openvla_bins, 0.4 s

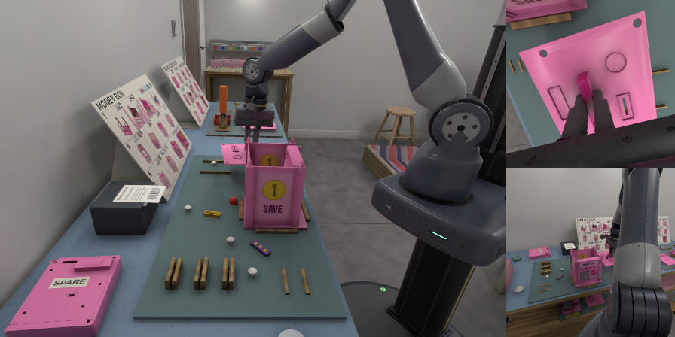R -8 -63 912, -10 91 41, -98 -2 -19, 11. Base. Camera 443, 4 -90 -44

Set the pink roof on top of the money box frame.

133 69 91 128 128 128 1 128 128 128
